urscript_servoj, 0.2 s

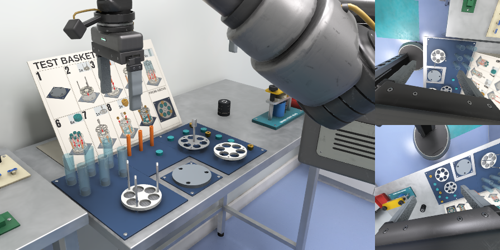R joints 134 19 -95 127 -70 38 -140, 361 -107 302, 0 0 -100, 29 96 0, 110. L joints 135 34 -120 118 -70 31 62, 457 255 255, 0 0 -100, 95 -30 0, 102. Torso joints 776. Base. Camera -13 726 492, 51 -76 -42, -83 -56 1
servoj([2.3360, 0.3361, -1.6584, 2.2226, -1.2221, 0.6716, -2.4425]) # right
rq_move(0) # right
servoj([2.3559, 0.5953, -2.1012, 2.0635, -1.2298, 0.5325, 1.0789]) # left
rq_move(19) # left
set_torso([0.776])
set_base([0.000, 0.000, 0.0000])

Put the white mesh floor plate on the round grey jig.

servoj([2.3553, 0.4072, -1.7811, 2.1875, -1.2188, 0.6485, -2.4218]) # right
servoj([2.2525, 0.5600, -2.1121, 2.0841, -1.1680, 0.4210, 1.0569]) # left
rq_move(26) # left
